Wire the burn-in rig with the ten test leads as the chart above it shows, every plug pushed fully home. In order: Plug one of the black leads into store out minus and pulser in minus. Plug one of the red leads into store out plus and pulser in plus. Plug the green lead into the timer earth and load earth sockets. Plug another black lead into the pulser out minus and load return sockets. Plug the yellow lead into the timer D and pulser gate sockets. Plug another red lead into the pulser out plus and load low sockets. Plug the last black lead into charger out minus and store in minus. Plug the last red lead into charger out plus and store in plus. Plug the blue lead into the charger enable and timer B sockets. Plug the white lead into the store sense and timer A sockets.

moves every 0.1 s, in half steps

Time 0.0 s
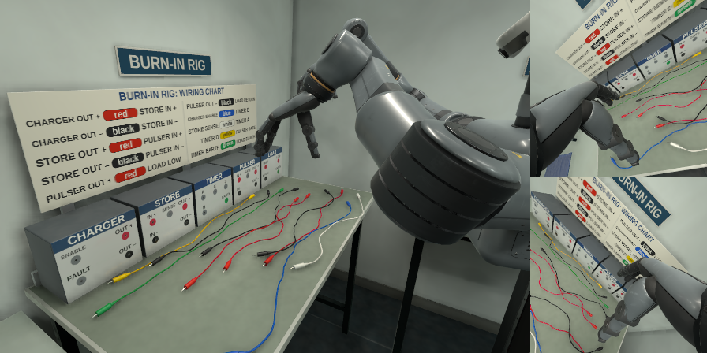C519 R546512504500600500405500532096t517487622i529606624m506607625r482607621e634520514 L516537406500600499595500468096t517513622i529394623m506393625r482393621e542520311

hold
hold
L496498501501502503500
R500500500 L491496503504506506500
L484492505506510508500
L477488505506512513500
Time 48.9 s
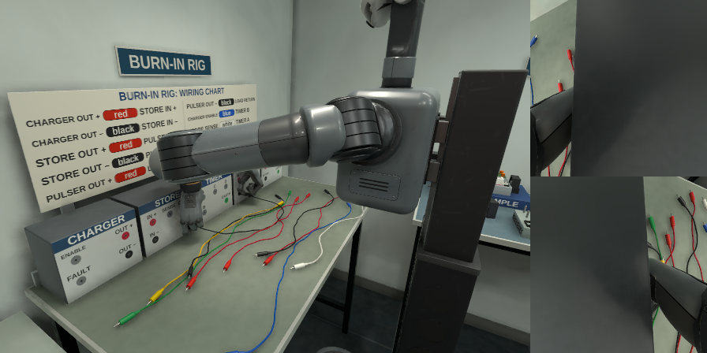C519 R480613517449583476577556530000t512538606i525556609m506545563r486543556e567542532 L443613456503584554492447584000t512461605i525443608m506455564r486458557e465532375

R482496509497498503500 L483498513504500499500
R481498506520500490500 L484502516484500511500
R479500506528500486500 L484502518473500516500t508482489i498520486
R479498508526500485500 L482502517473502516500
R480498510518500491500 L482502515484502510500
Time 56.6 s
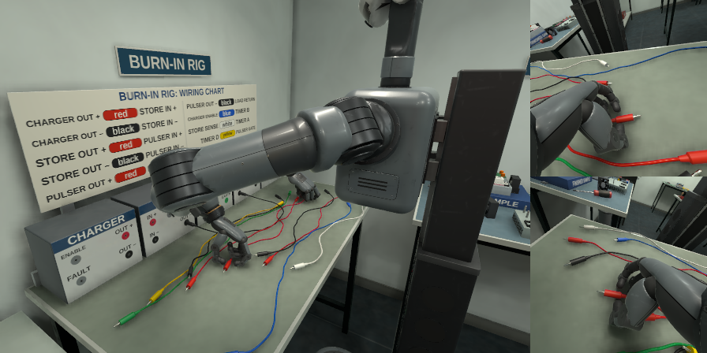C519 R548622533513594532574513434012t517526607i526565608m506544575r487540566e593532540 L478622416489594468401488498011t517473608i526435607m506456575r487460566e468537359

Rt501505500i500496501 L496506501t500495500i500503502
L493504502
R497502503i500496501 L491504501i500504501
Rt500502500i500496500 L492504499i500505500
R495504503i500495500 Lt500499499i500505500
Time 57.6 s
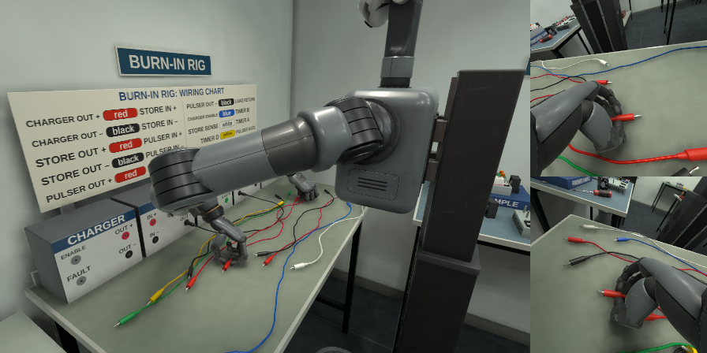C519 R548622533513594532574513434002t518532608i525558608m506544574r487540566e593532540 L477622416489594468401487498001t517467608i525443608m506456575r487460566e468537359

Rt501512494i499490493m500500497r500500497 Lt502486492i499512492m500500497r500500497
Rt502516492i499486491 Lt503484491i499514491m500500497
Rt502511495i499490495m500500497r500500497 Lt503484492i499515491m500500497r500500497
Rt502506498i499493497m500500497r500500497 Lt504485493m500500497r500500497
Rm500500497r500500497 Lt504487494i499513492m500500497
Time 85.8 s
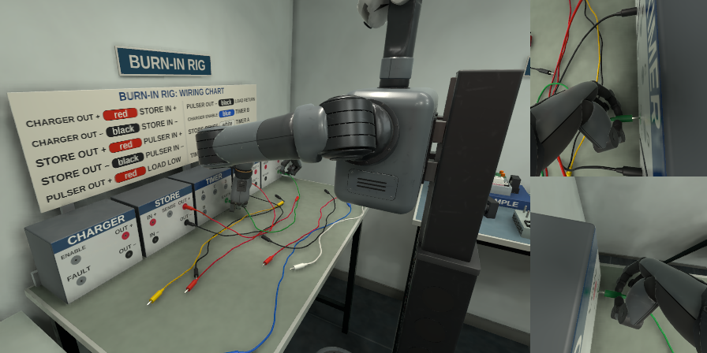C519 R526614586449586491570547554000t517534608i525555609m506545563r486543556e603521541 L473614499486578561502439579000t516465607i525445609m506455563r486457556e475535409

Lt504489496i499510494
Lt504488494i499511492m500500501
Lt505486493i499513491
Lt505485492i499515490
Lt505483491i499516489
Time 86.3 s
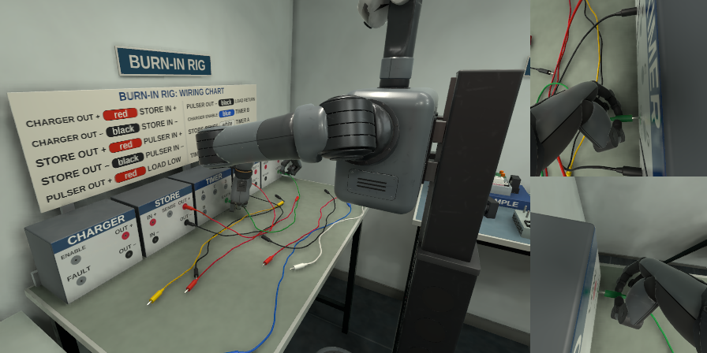C519 R526614586449586491570547554000t517534608i525555609m506545563r486543556e603521541 L473614499486578561502438579000t516465607i525445609m506455563r486457556e475535409

hold
hold
Lt505488494i499512492m500500499
Lt505492496i499509494
Lt505493497i500508495
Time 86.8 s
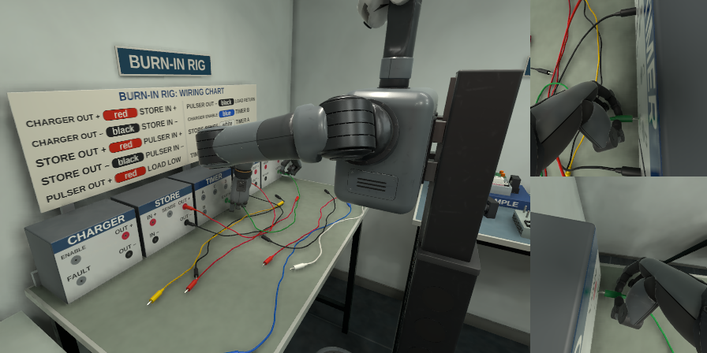C519 R526614586449586491570547554000t517534608i525555609m506545563r486543556e603521541 L473614499486578561502438579000t515465607i525445609m506455563r486457556e475535409

hold
L497500501
hold
hold
hold
hold
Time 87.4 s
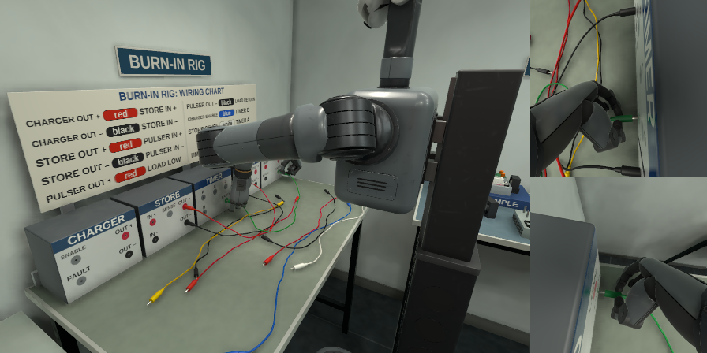C519 R526614586449586491570547554000t517534608i525555609m506545563r486543556e603521541 L473614499486578561502438579000t516466607i525445609m506455563r486457556e475536409

L498500499
hold
Lm500500501
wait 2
R498496506496498494500t501508496i499492495 L495494496495506490500t504491496i499509495
R494494511489496488500t501510495i499491494 L491490495492508480500t504489495i499510494
R489494509490500491500t502510495 L487494500495502484500t504486494i499512492
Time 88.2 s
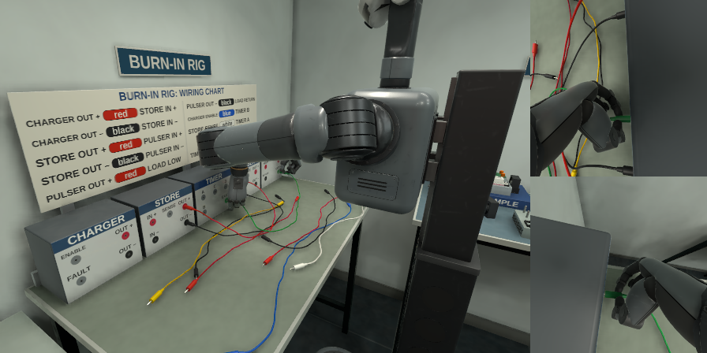C519 R526614587454588486572546553000t516534607i525555609m506545563r486543556e600522541 L472613499495581558499442581000t515465607i525445609m506455564r486457556e475536409

R485498506496506494500t503512495i499488493 L485500506496496492500t505484492i499514490
R482498504504508493500t504514494i499486491 L485500506492492499500t506482490i499516488
R482498503514508490500t504516492i499484489 L487498506484492505500t506485492i499515490
R482498504521506486500t505518491i499482487 L487500508477494511500t507483491i499517488
R480500504527504484500t506520489i499480485 L486502510472496516500t508481489i499518486
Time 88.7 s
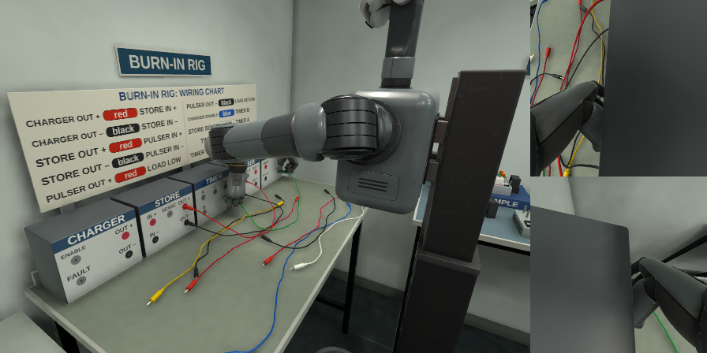C519 R523614589462593498579533552000t515536607i525556609m506545563r486543556e594523541 L470613500488588546497453588000t514464607i525445609m506455564r486457556e480535417

R481500500529504482500t507521488i499478483 L489502509470496515500t508479488i498520485
R484500497526502485500 L494500506476498515500t509479487i499521483
R485502499504498499500 L490502505497500503500
R486504504482498511500 L487504502520500490500
R487502506471498518500 L484502499531500483500
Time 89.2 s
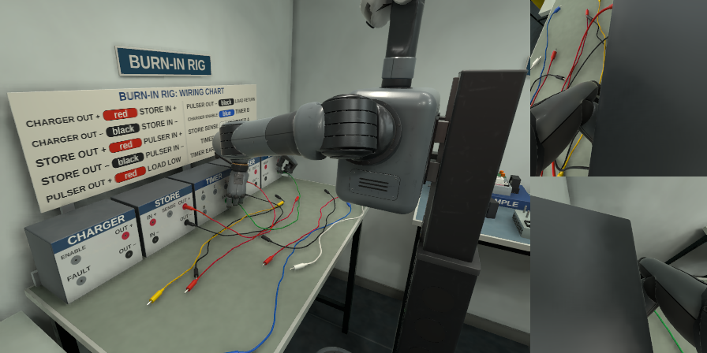C519 R523614589465594502580529552000t514537606i525556609m506545563r486543556e590524541 L470613500487589543496456590000t514463606i525444609m506455564r486457556e485535424

R485500506468498519500 L481500500532500481500
R485496508470498520500 L481498500531500483500
R484496505475498517500 L480496502525500487500
R482496503496500505500 L482498504504500499500
R478498501520500492500 L482500509482500511500
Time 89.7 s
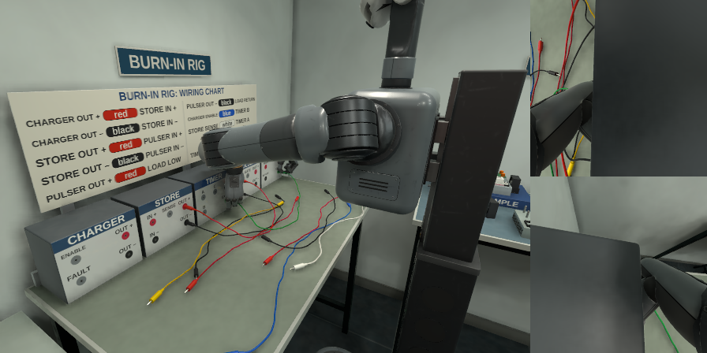C519 R523614589457589488577544546000t514537606i525556609m506545563r486543556e593526541 L470613500495583555492444583000t513463606i525444609m506455564r486457556e477537412

R478498503528498484500 L482500509473498516500
R477498505528498486500 L482500509475498517500
R477498505518498491500t507520488i498478484 L481500506484500511500
R477498505507498498500
L481500506
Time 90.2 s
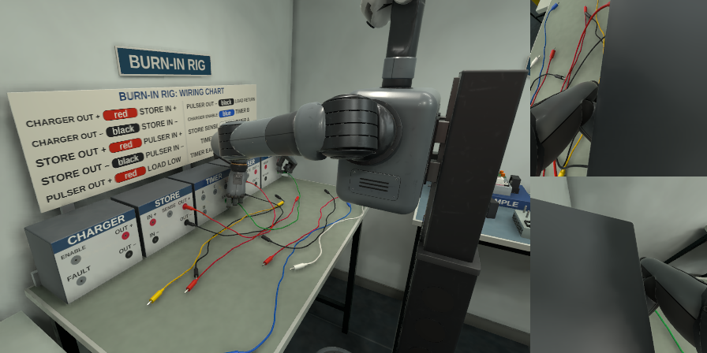C519 R523614589465594502581529552000t513538606i525556609m506545563r486543556e590524541 L469613501486589543496457590000t513462606i525444609m506455564r486457556e484535423

Lt508480488i499521484
R482500504t506515492i499483489 L482500504t506485492i499517489
R489500501t502505498i499493497 L491500501t502495498i499506497
R497500497t500499500i500500501 L499500497t501501500i500499500
R497500497t500499500i500501500 L501500498t501501500
R499502497500500500500t500498500i500501499 L500500500t501502500i500498500
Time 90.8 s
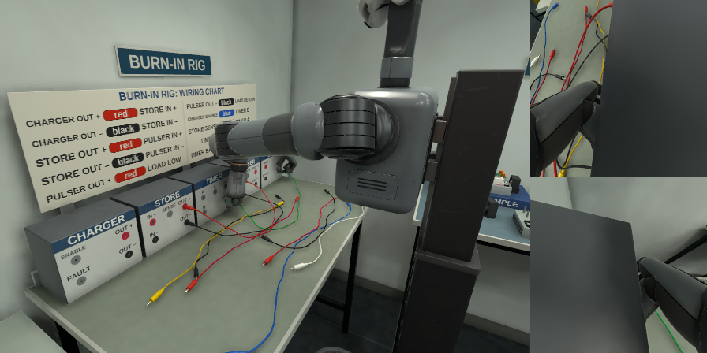C519 R523613589465593502580529552000t513537606i525558610m506545563r486543556e591523541 L469613500486589543496456590000t512464607i525442609m506455564r486457556e483534421

Rt500497500i500501499 Lt501502500i500498500
R499500497t501493500i501505499m500500502r500499502 L500500500t501506500i500494499m500500502r500501502
R503496497t503491501i501509499m500500506r500498505 L504496499t503511501i501492499m500501505r500501505
R510490495i501509499m500498507r500497506 L510492495500502500500t504509501m500502507r500501505
R525482487500498500500t503496501i501504500m500499507r500498507 L523484487499506502500t503504500m500501507r500501505
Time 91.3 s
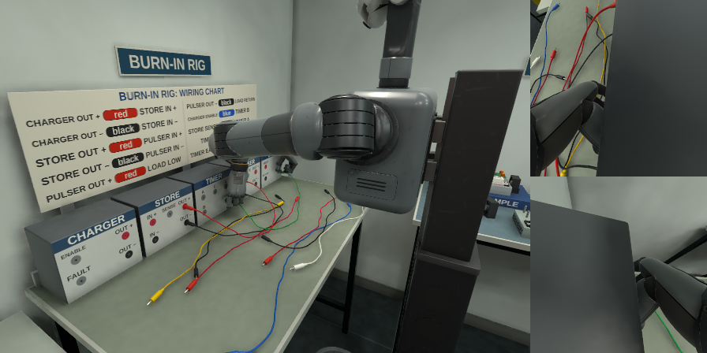C519 R523613588465593502580529552011t515528607i526567608m506544568r487541561e593522541 L470612500486589543497457590012t515474607i526434609m506456568r487458560e482534421

R539478479502496501500i500500501m500500506r500499505 L539476479499510504500t502500500m500500506r500501505
R547476473502494501500r500500504 L547474473497514508500r500501505
R547478471503492499500 L548478470497516508500
R540486475503494499500i500499500m500500501 L540486473498514506500m500500501
R529492482501496498500 L527492482496510505500
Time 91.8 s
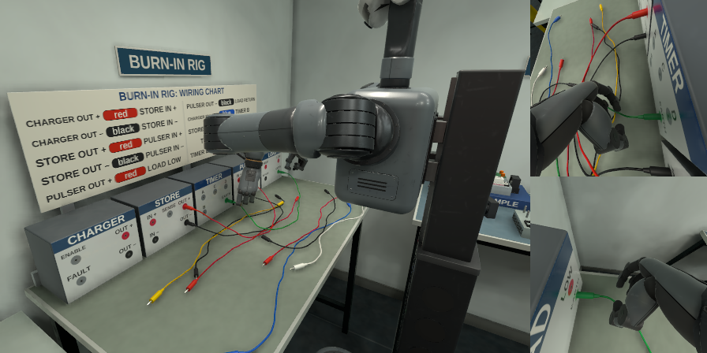C519 R535607582464593503577528557013t517526607i526567609m506544574r487540566e606514540 L482606493486589543511458590013t517474607i526433609m506456574r487460566e477529415

R514496490500498500500 L513496492
R505500497500498500500
R498500499 L500500500
hold
hold
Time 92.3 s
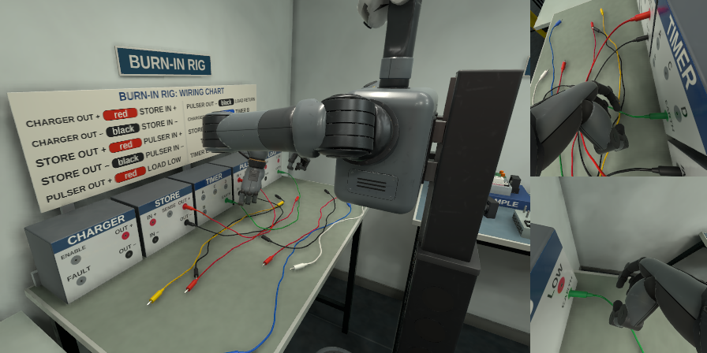C519 R537607580465593502576528558013t517526607i526567609m506544575r487540567e608513540 L484606492486590542513459590013t517474607i526433609m506456575r487460567e477528415

R501496496 L501498498500496500500
R502492494500502500500 L501494496500492500500
R503486491502504501500 L504490493497486501500
R505482485503504499500 L506486489497480501500
R507474479503506499500 L504482487497474501500
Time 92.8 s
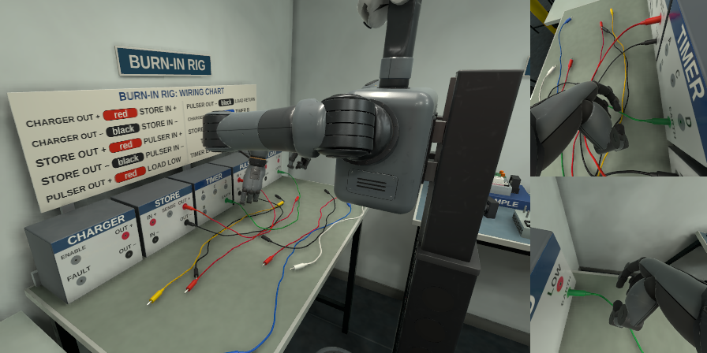C519 R537604578465594504578527557013t517526607i526567609m506544575r487540567e609512539 L484604490481590539504460592013t517474607i526433609m506456575r487460567e477528416

R506470477503508499500 L506478483496468501500
R506468475503508497500 L506476481494464500500
R505468472503506497500 L506476483494462500500
R499474470503506499500 L504476482496462501500
R496480469503506499500 L503478478496464501500
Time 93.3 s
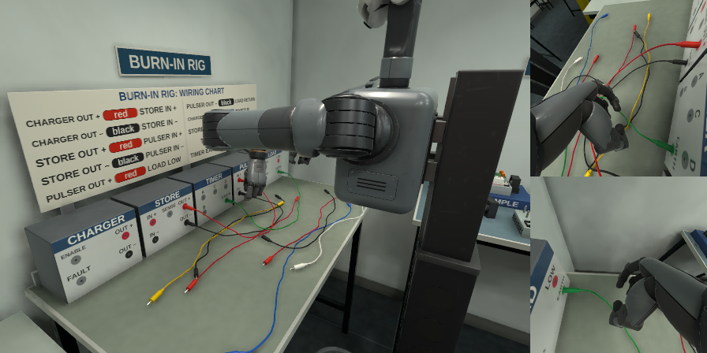C519 R539596571467594509582524552013t517526607i526567609m506544575r487540567e612508538 L485597485469591527473464589013t517474607i526433609m506456575r487460567e477527416

R490484465503506499500 L497480470494464500500
R487490462503506499500 L489484463494462500500
R483496461e480498504 L480488451494462498500
R479500461501504498500 L473492441494464498500
R477500461503506499500 L468496432494464498500
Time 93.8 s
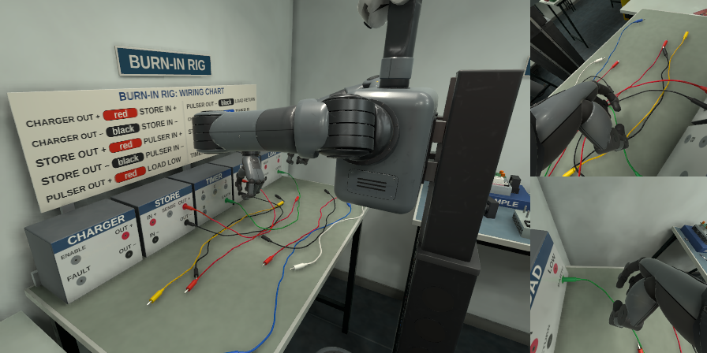C519 R535593561468594513584522549013t517526607i526567609m506544575r487540567e608508539 L481593473462592510443469576013t517474607i526433609m506456575r487460567e472527408

R480500460503506497500 L461500426494462498500
R480500460 L460500424495462496500
R480500460501504498500 L459500421495462496500
R479498461503504499500 L458500423495464496500
R479500461503504499500 L460500424495464496500
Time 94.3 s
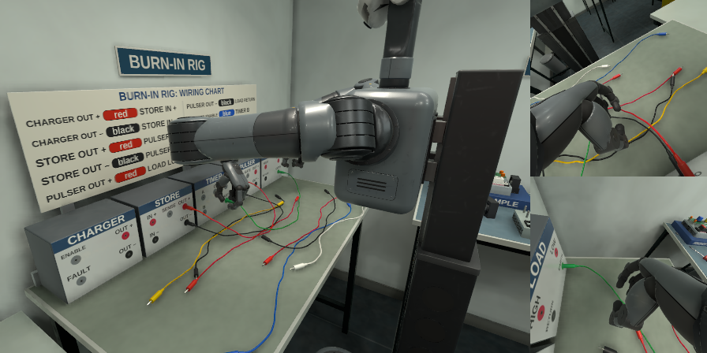C519 R529593551470594516587520545013t517526607i526567609m506544575r487540567e601511540 L470593451464593492419473552013t517474607i526433609m506456575r487460567e466527388

R480500460503506499500 L459502421495462496500
R480500460 L458500423495462496500
R481502462501504498500 L461502426495462496500
R483504463501506498500 L466506430497462495500
R482508465503506499500 L471512440497464495500
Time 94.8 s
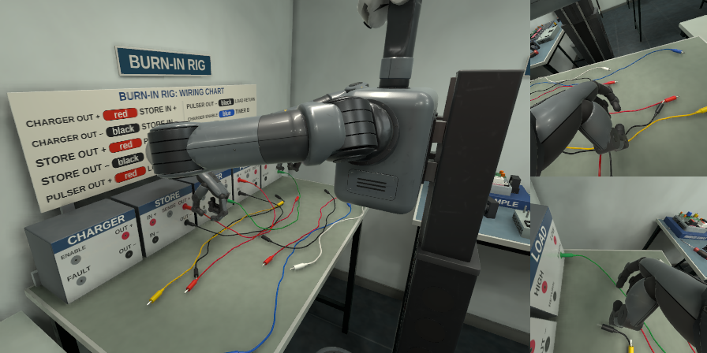C519 R524594540472594519589518541013t517526607i526567609m506544575r487540567e591515541 L460594430474594477404478520013t517474607i526433609m506456575r487460567e465527368

R485514468503504499500 L477516450497464495500
R489522471503504499500 L483522461497462495500
R492528472503506499500 L489528469497462495500
R494532475503506499500 L494532475497464495500
R496534475503506499500 L494532475499464496500
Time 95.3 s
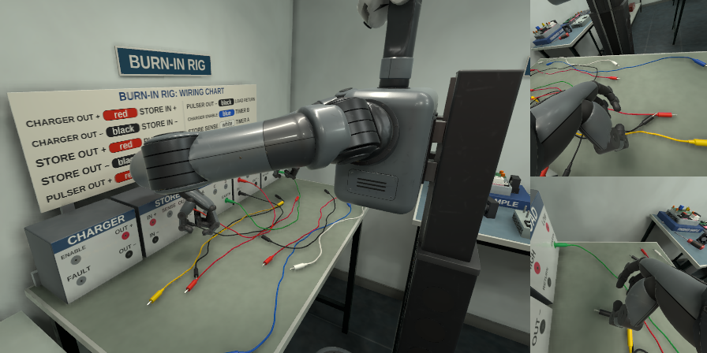C519 R521600532475594523592516537013t517526607i526567609m506544575r487540567e583520540 L456601419488594468403483485013t517474607i526433609m506456575r487460567e467530358

R497536476501506496500 L495532477499464496500
R497534478501506496500 L497530478499466496500
R496528482503504499500 L497526482499470496500
R498522487502502501500 L496522486501476496500
R499516491500502500500 L499514489501484498500
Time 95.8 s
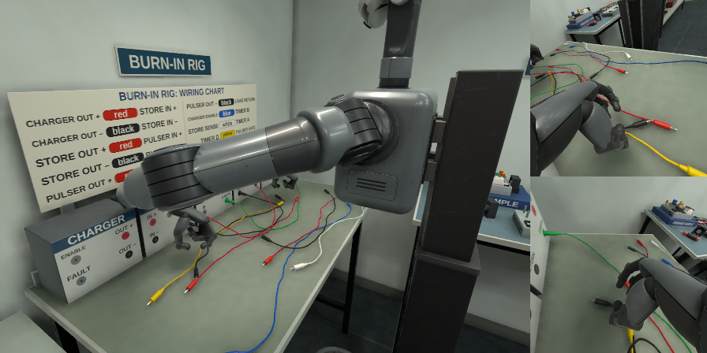C519 R520608527478594526593513533013t517526607i526567609m506544575r487540567e576526539 L455608414503594466411487457013t517474607i526433609m506456575r487460567e469534352

R500510494500502500500 L501508492500490500500
R499504496 L501504498
L500502500
hold
hold
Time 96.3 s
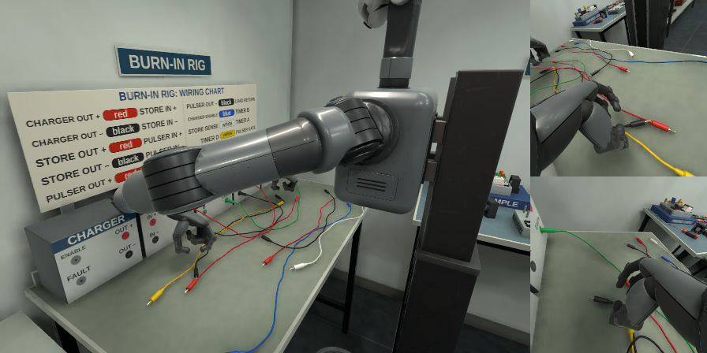C519 R519610526478594526594513532013t517526607i526567609m506544575r487540567e575527539 L455610413504594466413487453013t517474607i526433609m506456575r487460567e470534351

R496510505500502500500 L503510492500498500500
R492522510500504500500 L503522484500496500500
R489536515500506500500 L504536480500494500500
R487544515500506500500 L505542478500494500500
R491542510500504500500 L503542484
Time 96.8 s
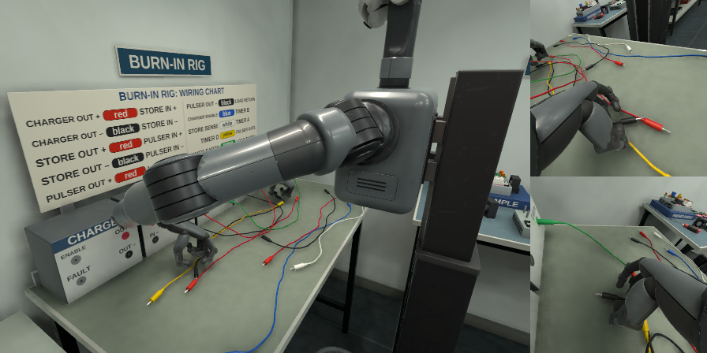C519 R517618529479594527595513528013t517526607i526567609m506544575r487540567e573531537 L457618408506594466415487450013t517474607i526433609m506456575r487460567e471536348

R496532505500502500500 L500534494
R499524502 L503524499
R500514500 L502514501
R500506500 L500508500
Li500499502
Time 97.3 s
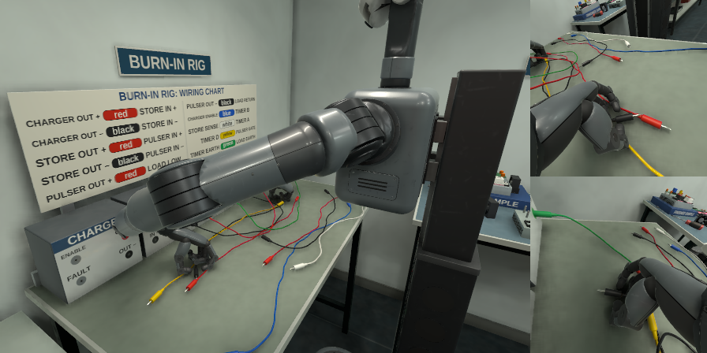C519 R517622529480594528595513528012t517526607i526566608m506544575r487540567e571534536 L457622408506594467415488449012t517474607i526435607m506456575r487460567e472539349

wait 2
Rt501504500i500496501 L496504499t500495500i500503501
R499502502
Rt500504500 L497504497i500504501
Ri500495500 Lt500498500i500499500
R494502498t500502500i500495500 L495504496500498500500
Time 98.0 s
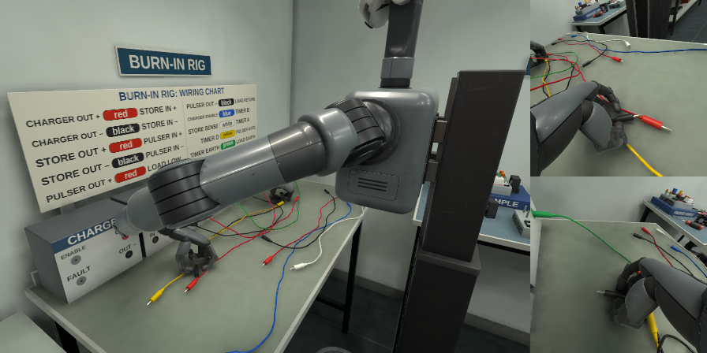C519 R517622529480594527595513527006t517531607i525562609m506544575r487540567e572534536 L457622408506594467415488450007t517469607i526436609m506456575r487460567e472539349

Rt500502500 Lt500498500i500499500
Rt500502500i499496500 L497504497i500499501
Rt500503500i500496500 Lt500498500
Rt500501500i500501500 Lt500498500
Rt501505498i500496498m500500499r500500499 Lt500498500
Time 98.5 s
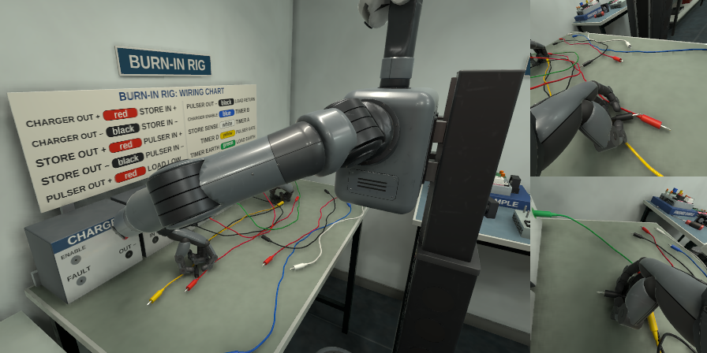C519 R517622529480594527595513528001t517533608i525557609m506544575r487540567e571534536 L457622408507594467415488449005t517467607i526434608m506456575r487460567e472539349

Rt502511494i499490494m500500497r500500497 Lt500498500
R500500500t503516492i499485491 L498504499
Rt502511495i499490494m500500497r500500497 Lt500498500
R500500500t502507498i500493497m500500497r500500497
Rt502506498m500500497r500500497
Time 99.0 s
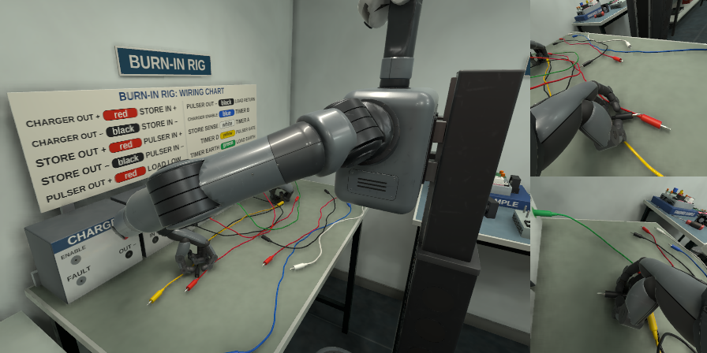C519 R517623529479594527595513528000t516535606i525556608m506544571r487540563e571534536 L457622408507594467415488449003t517465608i526434608m506456575r487460567e472539349

Rm500500497r500500497 Lt500498500
Rm500500497r500500497
Lt500498500
Rm500500497r500501498 Lt500498500
hold
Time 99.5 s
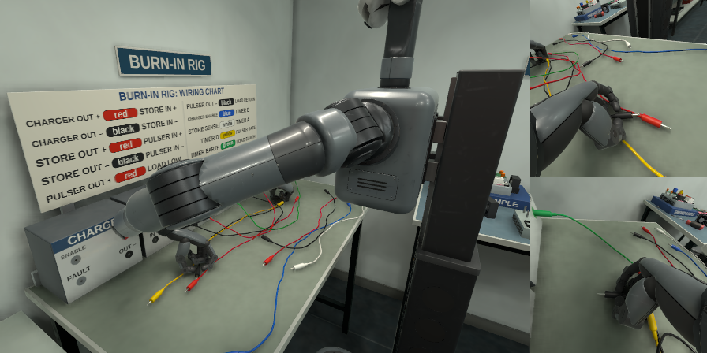C519 R517622529479594527595513528000t517534607i525556608m506544567r487540559e571534536 L457622408507594467415488449001t517463608i526434608m506456575r487460567e472539349

Lt500498500
Rm500501498r500501499 Lt500498500
Lt500498500
Lt500498500
Lt500500499i500502500
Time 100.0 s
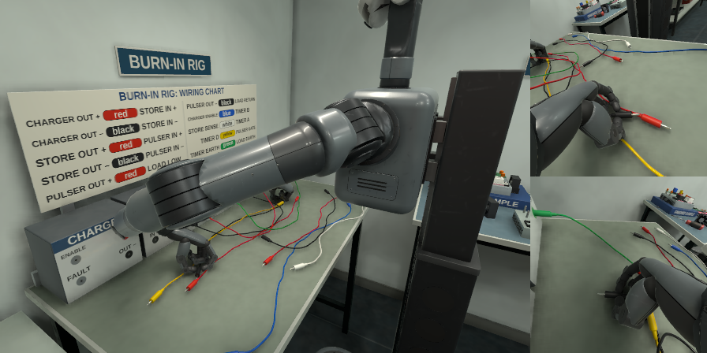C519 R517622529479594527595513528000t517534607i525556608m506545563r487542557e571534536 L457622408507594467415488449000t517460608i526434608m506456575r487460567e472539349

Lt501493495i499508497m500500498r500500498
R500500500 L498500499t502487492i499514494m500500497r500500497
R500496500 L499492497t503486491i499515492m500500497
R497492501 L501482496499502502500i499514493m500500497r500500497
R500488500 L509474497499504502500t504486492i499514493m500500497r500500497
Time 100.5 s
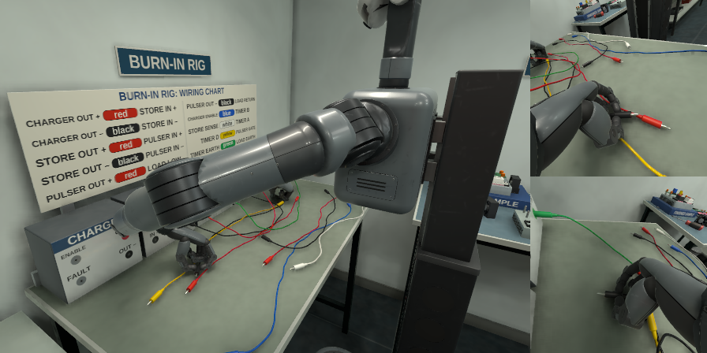C519 R517622529480594527595513528000t517534607i525556608m506545563r487542557e572534536 L457621407506594467415488449000t517458606i525437607m506456572r487460564e472538348

R502484501 L523468493499508502500m500500497r500500497
R500482500 L537466485499512504500m500500497r500500497
R501478498 L552466477499518504500
R503476499 L566466473499522504500i499514493m500500497r500499497
R503474503500498500500 L583472466500528506500
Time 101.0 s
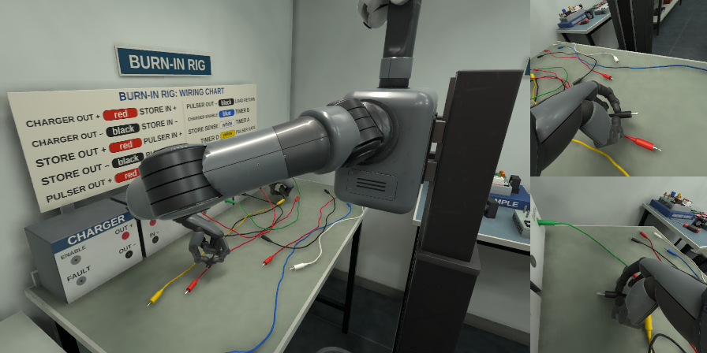C519 R517616529479594527595513528000t517534607i525556608m506545563r487542557e573531537 L468611403498594466409484462000t516458606i525438608m506456567r487459559e474530339

R507472504499496502500 L595478462500532506500m500500497
R511470506499494504500 L599480463500534506500m500499498r500499499
R514470509497494503500 L597480467500536506500
R515470511497492503500 L587480480500536506500
R518470515496490505500 L574478499500536506500
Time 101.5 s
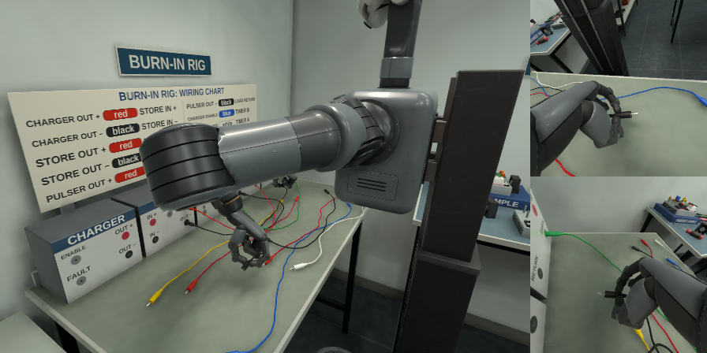C519 R520608531475594524593516533000t517534607i525556608m506545563r487542557e580525540 L493605394480594471403477493000t516458606i525438608m506455564r487458557e479523331

R520470517496488505500 L556474523500536506500
R520468517496488505500 L540472545501536504500
R522468518496488505500 L522470566503536505500
R522468518494488504500 L510470583503538505500
R522468516494488504500 L501468593503538503500
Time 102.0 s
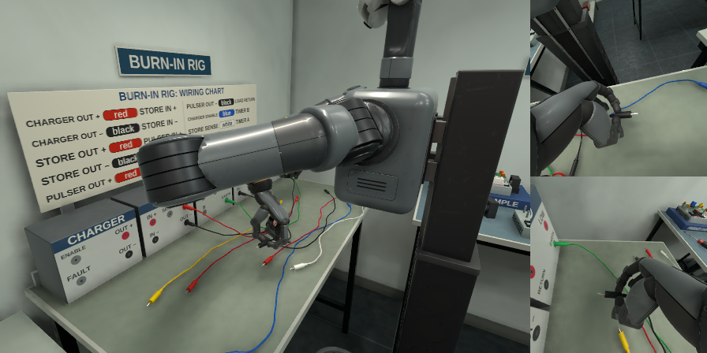C519 R525599536468593517588522542000t517534607i525556608m506545563r487542557e593517541 L502597408466592482408471527000t516458606i525438608m506455564r487458557e470529347

R522470516494488504500 L497466598503538503500
R520472515494488504500 L497468592503534505500
R516474514496490505500 L498472582503530505500
R513476511497492503500 L497478566505526504500
R512480508497492501500 L497482554504522501500
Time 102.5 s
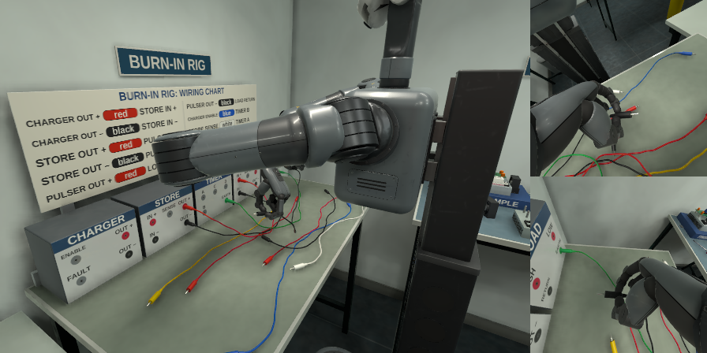C519 R530592539463592510582528550000t517534607i525556608m506545563r487542557e605510540 L501589432459591497422467553000t516458606i525438608m506455564r487458557e465531374

R509486505497494501500 L498486537504516501500
R505492504 L498490525502510501500
R504496501499498502500 L499496515502506501500
R502498501
L500500500
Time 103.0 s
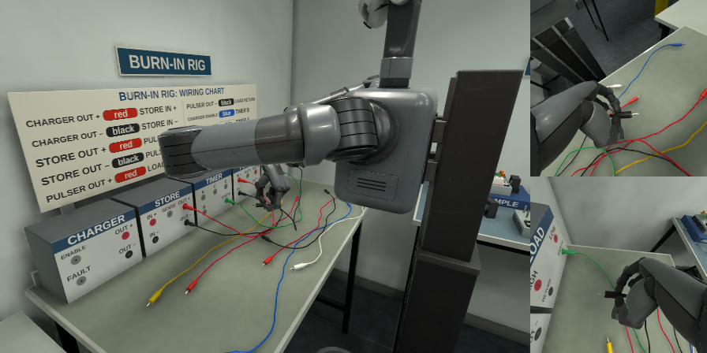C519 R531590540461592507580529553000t517534607i525556608m506545563r487542557e609508539 L501587439459591502427466559000t516458606i525438608m506455564r487458557e465531380

hold
hold
hold
B500500493
B500500477
R502500501 B500500457
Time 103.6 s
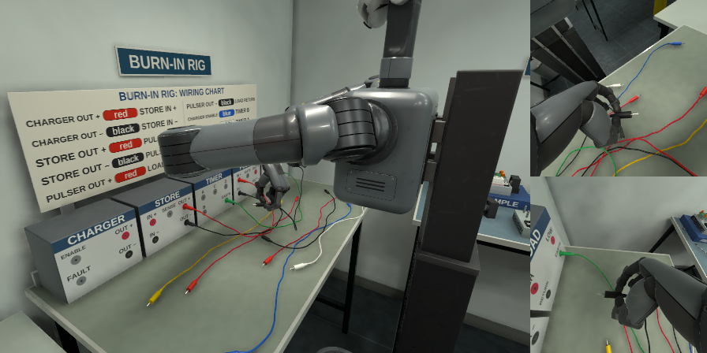C519 R534589541462592508581529551000t516534607i525556608m506545563r487542557e612508538 L501587440459591503428466561000t516458607i525438608m506455564r487458557e464530383

R505500504500502500500 L503498503499500502500 B500500443
B500500438
R504500501 B500500440
B500500450
B500500464
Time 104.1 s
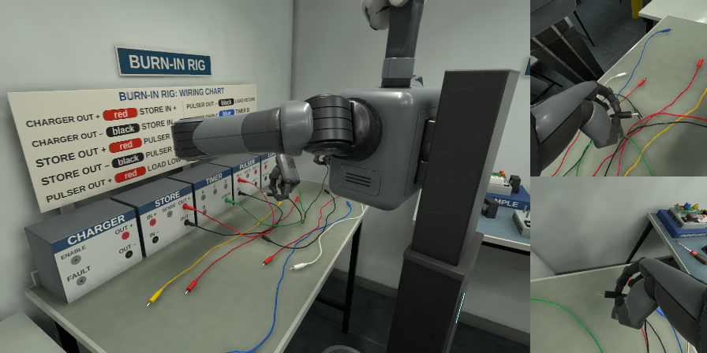C519 R565590549465592517590529531000t517534607i525556608m506545563r487542557e639508529 L510587458460591512444465575000t516458607i525438608m506455564r487458557e462530410

B500500483
R494500498 L497502497
hold
hold
hold
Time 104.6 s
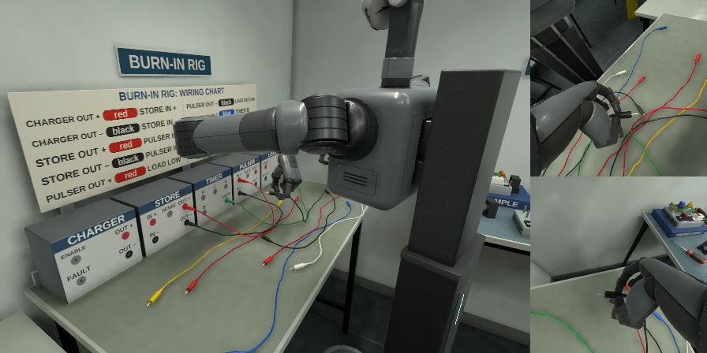C519 R568590550465592518591529528000t516534607i525556608m506545563r487542557e642508528 L511587460460591513446465576000t516458607i525438608m506455564r487458557e461530413

L502498501
hold
hold
hold
hold
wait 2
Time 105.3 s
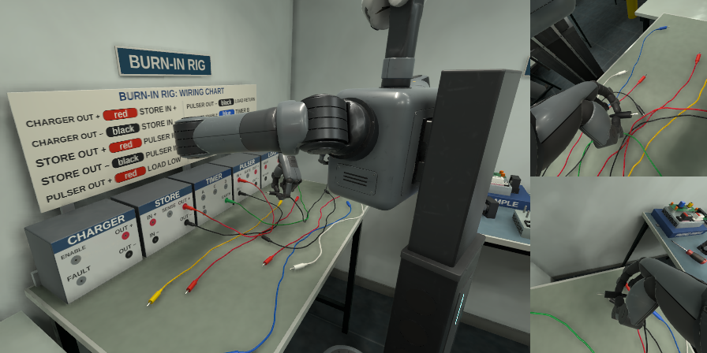C519 R568590550465592518591529528000t516534607i525556608m506545563r487542557e642508528 L511587460460591513446465576000t516458607i525438608m506455564r487458557e461530413

R497502503500498500500 L501500509502504501500
R491504508499496502500 L502500520502508501500e504486518
R485508512497494503500 L503502535504512501500e507472530
R480512516496492505500 L505504550506516502500e513480538
R473516525496490505500 L506504565508522501500e519490544
